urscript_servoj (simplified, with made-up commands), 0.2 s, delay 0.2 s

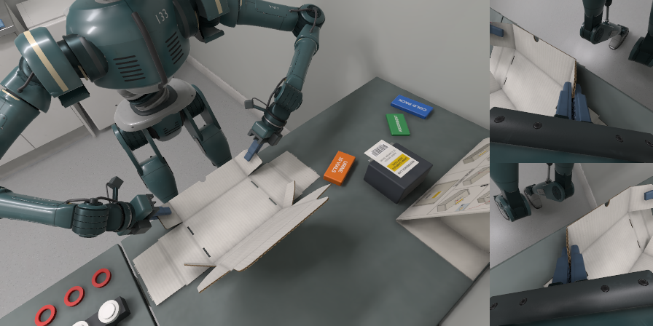R joints 46 66 -68 112 -75 61 -136, 348 -184 50, -13 62 -77, 26 77 58, 2. L joints 58 57 -82 114 -80 53 -123, 350 108 54, -13 -63 -76, -27 76 -58, 3. Torso joints 377. Base. Camera 832 -184 701, -56 31 -77, 60 79 -11
right: servoj([0.7966, 1.1604, -1.1912, 1.9592, -1.3130, 1.0589, -2.3792])
right: rq_move(250)
left: servoj([1.0058, 0.9983, -1.4338, 1.9959, -1.4020, 0.9297, -2.1440])
left: rq_move(249)
set_torso([0.377])
set_base([0.000, 0.000, 0.0000])

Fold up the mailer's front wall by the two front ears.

right: servoj([0.7897, 1.0122, -1.1739, 1.6381, -0.9570, 1.3024, -2.2491])
right: rq_move(255)
left: servoj([0.9274, 0.9562, -1.3645, 1.6751, -0.9246, 1.1640, -2.2096])
left: rq_move(255)
